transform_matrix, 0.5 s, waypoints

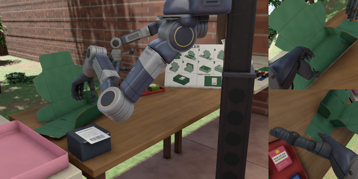R 527 -338 857, -7 -48 -87, 11 87 -49, 96, tips 123 4 33, 26 143 98, 4 153 102, -17 142 101, -38 122 87. L 515 81 893, -4 -2 -100, -94 33 3, 57, tips 15 -11 125, 21 -83 125, 4 -84 125, -12 -86 121, -27 -88 109. Base. Camera -80 1062 1255, 34 -90 -28, -94 -34 -3
right matrix: -0.991 0.112 -0.068 0.527 0.131 0.867 -0.481 -0.338 0.005 -0.486 -0.874 0.857; gripper: 0.096; thumb: 0.123 0.004 0.033; index: 0.026 0.143 0.098; middle: 0.004 0.153 0.102; ring: -0.017 0.142 0.101; little: -0.038 0.122 0.087
left matrix: -0.325 -0.945 -0.042 0.515 -0.945 0.326 -0.023 0.081 0.036 0.032 -0.999 0.893; gripper: 0.057; thumb: 0.015 -0.011 0.125; index: 0.021 -0.083 0.125; middle: 0.004 -0.084 0.125; ring: -0.012 -0.086 0.121; little: -0.027 -0.088 0.109
base: 0.000 0.000 0.000

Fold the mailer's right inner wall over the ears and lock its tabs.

right matrix: -0.995 0.070 -0.076 0.520 0.103 0.692 -0.714 -0.364 0.003 -0.718 -0.696 0.866; little: -0.038 0.123 0.086
left matrix: -0.178 -0.983 -0.046 0.471 -0.983 0.180 -0.045 0.074 0.052 0.037 -0.998 0.853; gripper: 0.061; thumb: 0.015 -0.009 0.125; index: 0.021 -0.084 0.125; middle: 0.004 -0.085 0.126; ring: -0.012 -0.085 0.121
